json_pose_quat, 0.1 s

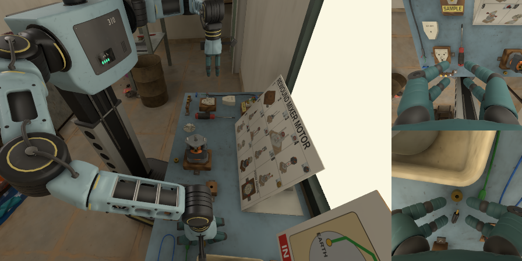R 530 -333 11, 0 -1 -100, -91 -41 0, 29, tips 19 -23 109, 19 22 109, -19 22 109, -19 -23 109. L 404 228 250, 0 0 -100, 25 -97 0, 25, tips 19 21 131, 19 -21 131, -19 -21 131, -19 21 131. Base. Camera 611 -478 619, -29 65 -70, 94 34 -7
{"right": {"position": [0.530, -0.333, 0.011], "rotation": [0.002, 0.839, -0.544, 0.001], "gripper": 0.029, "thumb": [0.019, -0.023, 0.109], "index": [0.019, 0.022, 0.109], "middle": [-0.019, 0.022, 0.109], "ring": [-0.019, -0.023, 0.109]}, "left": {"position": [0.404, 0.228, 0.250], "rotation": [0.001, -0.992, -0.124, 0.000], "gripper": 0.025, "thumb": [0.019, 0.021, 0.131], "index": [0.019, -0.021, 0.131], "middle": [-0.019, -0.021, 0.131], "ring": [-0.019, 0.021, 0.131]}, "base": [0.000, 0.000, 0.000]}

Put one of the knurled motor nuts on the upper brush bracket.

{"right": {"position": [0.530, -0.333, 0.004], "rotation": [0.002, 0.839, -0.544, 0.002], "thumb": [0.019, -0.022, 0.109], "middle": [-0.019, 0.023, 0.109]}, "left": {"index": [0.019, -0.020, 0.131], "middle": [-0.019, -0.020, 0.131], "ring": [-0.019, 0.020, 0.131]}}
